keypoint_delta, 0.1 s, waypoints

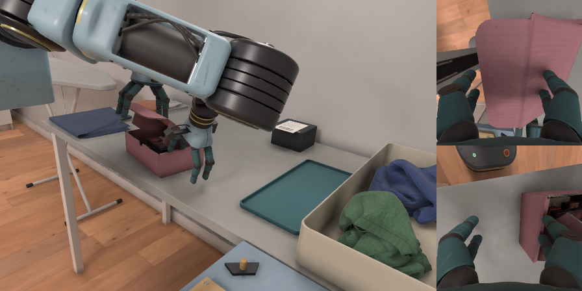R -62 345 730, -23 93 29, -58 -37 72, 101, tips 19 -57 131, 19 60 130, -19 60 130, -19 -57 131. L -200 248 833, -15 98 -12, 76 19 62, 107, tips 19 62 131, 19 -61 131, -19 -61 131, -19 63 131. Base. Camera 404, 2 38 93, 100 -5 0

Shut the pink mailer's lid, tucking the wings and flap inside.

R498505503494493505510510485t500500501i500494502m500496501r500500500 L501501501496501497503501503t500498500i500500500r500499500 B500500500
